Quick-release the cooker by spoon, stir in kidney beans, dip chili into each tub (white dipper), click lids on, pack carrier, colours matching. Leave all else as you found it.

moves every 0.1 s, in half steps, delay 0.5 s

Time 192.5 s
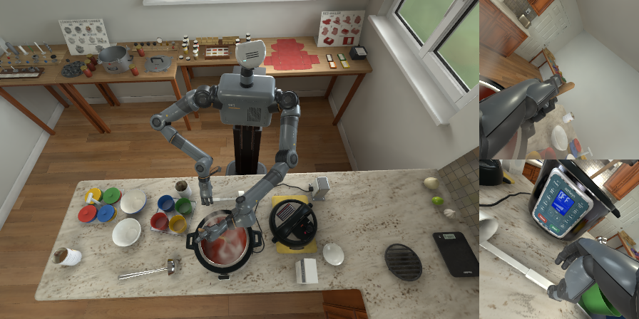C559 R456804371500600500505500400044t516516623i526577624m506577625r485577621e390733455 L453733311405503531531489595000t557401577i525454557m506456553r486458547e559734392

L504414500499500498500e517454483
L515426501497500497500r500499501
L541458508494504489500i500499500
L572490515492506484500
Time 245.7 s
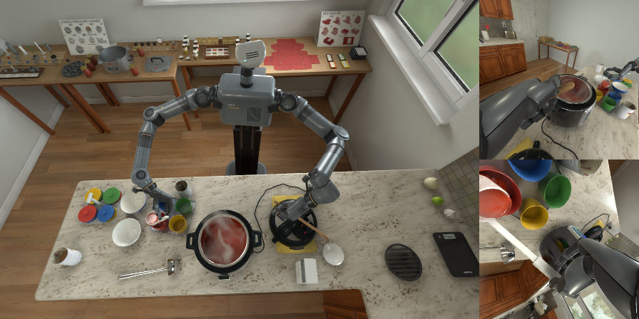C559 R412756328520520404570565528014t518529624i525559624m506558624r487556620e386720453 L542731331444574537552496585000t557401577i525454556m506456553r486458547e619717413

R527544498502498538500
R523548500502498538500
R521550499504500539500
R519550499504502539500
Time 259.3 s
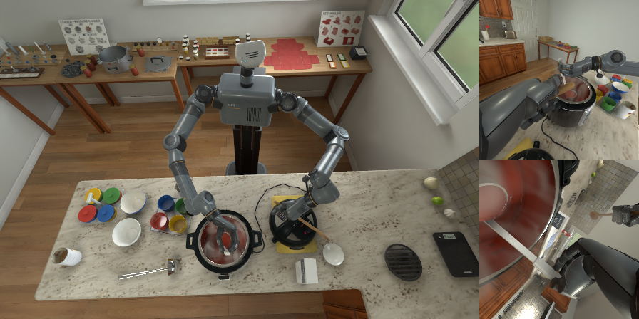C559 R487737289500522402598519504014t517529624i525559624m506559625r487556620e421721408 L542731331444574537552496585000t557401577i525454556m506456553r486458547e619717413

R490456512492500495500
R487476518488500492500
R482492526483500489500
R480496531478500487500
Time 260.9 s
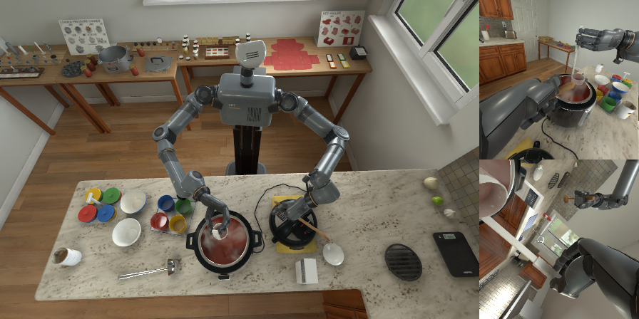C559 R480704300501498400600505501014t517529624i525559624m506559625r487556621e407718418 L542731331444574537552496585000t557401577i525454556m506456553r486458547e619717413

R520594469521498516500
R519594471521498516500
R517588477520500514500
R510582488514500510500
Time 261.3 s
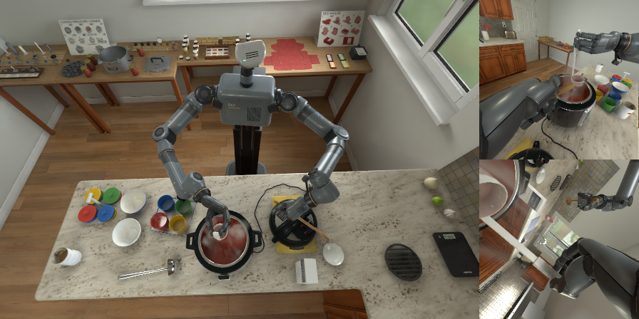C559 R481710299501502400600508502014t517529624i525559624m506559625r487556621e408717417 L542731331445574537552496585000t557401577i525454556m506456553r486458547e619717413

R503572497507500506500
R499570503
R497562503
R497552503
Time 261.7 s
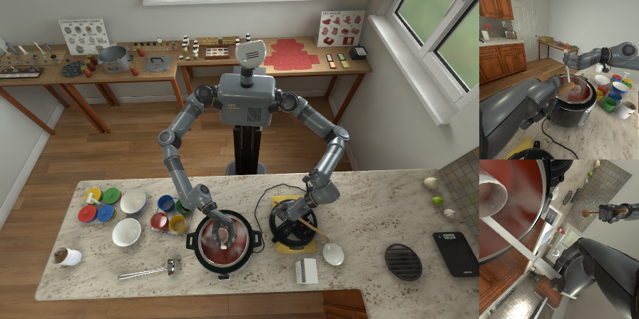C559 R485731292502518402598519505014t517529624i525559624m506559625r487556621e415718411 L542732331444574537552496585000t557401577i525454556m506456553r486458547e619717413

R499536503
R501518502
R501504502499500498500
hold
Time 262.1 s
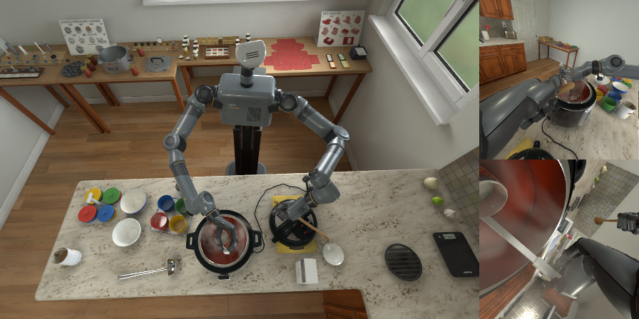C559 R486747291501522403597522506014t517529624i525559624m506559625r487556621e420723410 L542731331444574537552496585000t557401577i525454556m506456553r486458547e619717413

R499498503497500499500
R497498503495500498500
R496498506494500496500
R495496510494500496500
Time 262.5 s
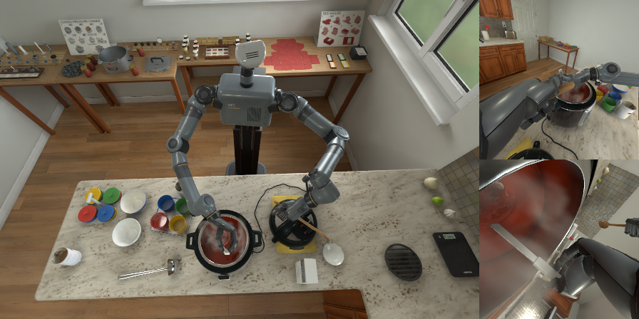C559 R486753291501522402597522506014t517529624i525559624m506559625r487556621e422730412 L542731331444574537552496585000t557401577i525454556m506456553r486458547e619717413

R493496511492500497500
R492496512492500495500
R492496514491500493500
R491496516489500493500
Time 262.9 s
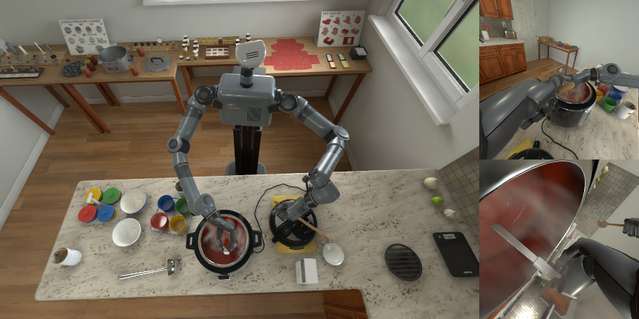C559 R485753291501519402598520505014t517529624i525559624m506559625r487556621e422732413 L542731331444574537552496585000t557401577i525454556m506456553r486458547e619717413

R489492517489500493500
R492474512492500497500
R499452503
R505428492503500503500
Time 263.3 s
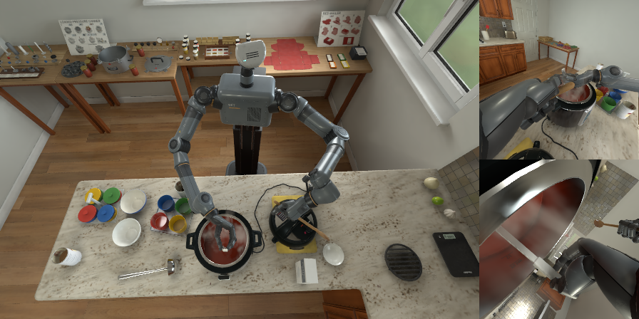C559 R484752294502514401598517504014t517529624i525559624m506559625r487556621e421737416 L542731331444574537552496585000t557401577i525454556m506456553r486458547e619717413

R511416485508500505500
R512404481511500507500
R513400478511500507500
R511396479512500508500
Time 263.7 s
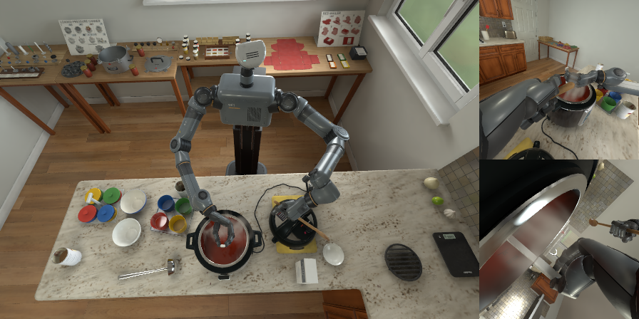C559 R482748297502508400599514504014t517529624i525559624m506559625r487556621e420743421 L542731331444574537552496585000t557401577i525454556m506456553r486458547e619717413

R512402481514500508500
R511416483511500507500
R508434488
R498454505494500496500
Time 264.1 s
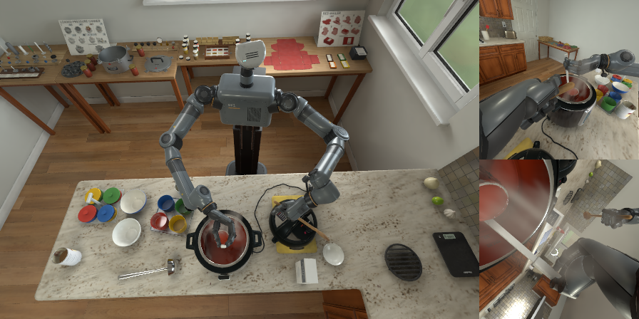C559 R484730293502514401598517504014t517529624i525559624m506559625r487556621e415723413 L542732331444574537552496585000t557401577i525454556m506456553r486458547e619717413

R486470525482500487500
R476484537475500484500
R471490543472498483500
R470496546470498482500
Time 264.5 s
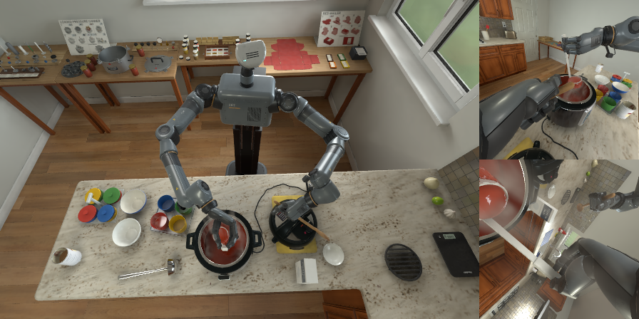C559 R487711289501521402597522506014t517529624i525559624m506559625r487556621e418702407 L542731331444574537552496585000t557401577i525454556m506456553r486458547e619717413

R471500543472500483500
R482500526483502489500
R495498508492502497500
hold
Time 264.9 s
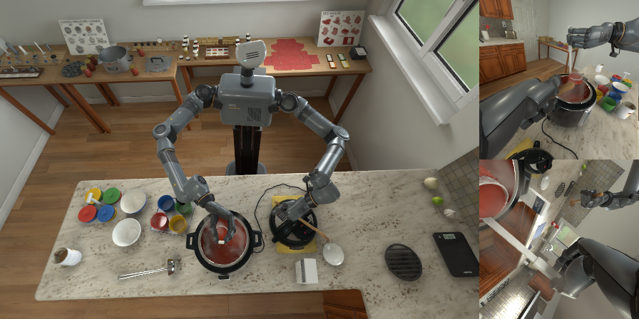C559 R484705294502508400599514503014t517529624i525559624m506559625r487556621e412705410 L542731331444574537552496585000t557401577i525454556m506456553r486458547e619717413

hold
hold
hold
R499498503
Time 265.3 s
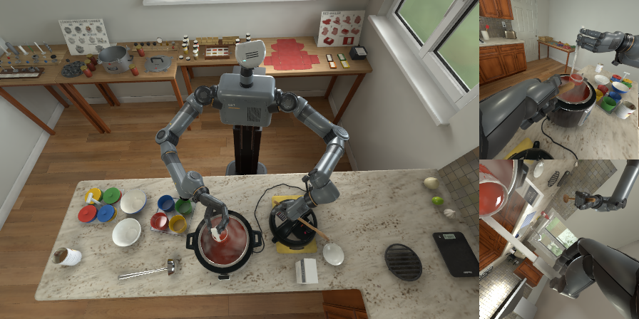C559 R479704301502492400600504502014t517529624i525559624m506559625r487556621e408724419 L542731331445574537552496585000t557401577i525454556m506456553r486458547e619717413

R500498504
hold
hold
hold
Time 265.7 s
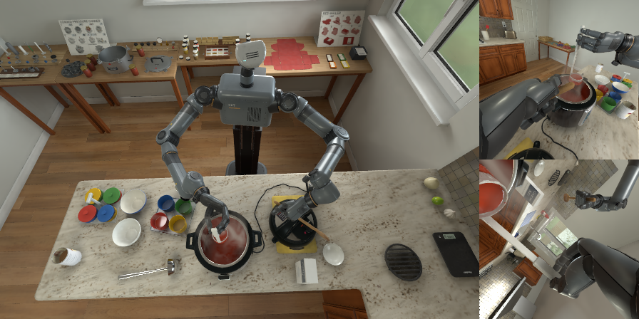C559 R479704301502491400600504502014t517529624i525559624m506559625r487556621e409725419 L542731331444574537552496585000t557401577i525454556m506456553r486458547e619717413

hold
hold
hold
hold
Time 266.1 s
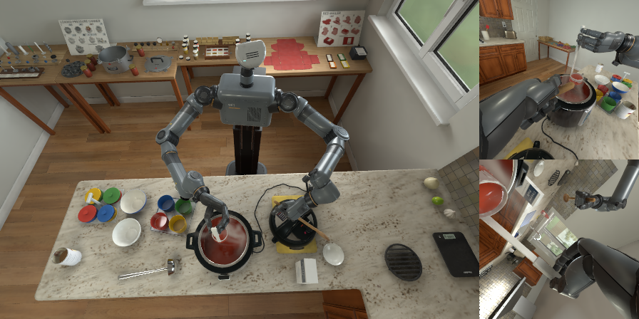C559 R479704301502491400600504502014t517529624i525559624m506559625r487556621e408725419 L542731331444574537552496585000t557401577i525454556m506456553r486458547e619717413

hold
hold
hold
hold
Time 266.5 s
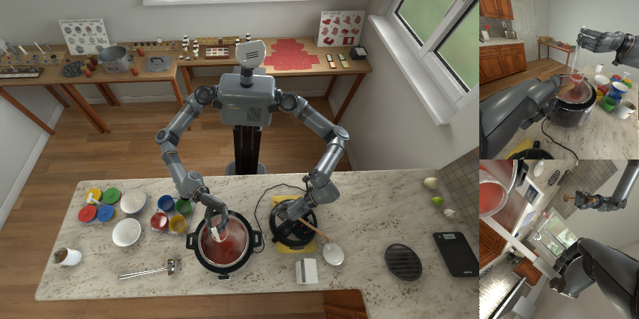C559 R479704301502491400600504502014t517529624i525559624m506559625r487556621e408725419 L542731331444574537552496585000t557401577i525454556m506456553r486458547e619717413

hold
hold
hold
hold
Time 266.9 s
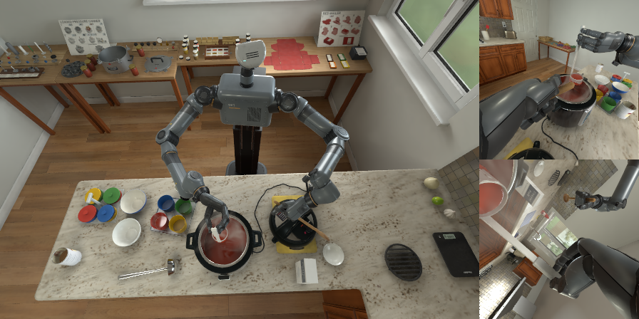C559 R479704301502491400600504502014t517529624i525559624m506559625r487556621e408725419 L542731331444574537552496585000t557401577i525454556m506456553r486458547e619717413

hold
hold
hold
hold
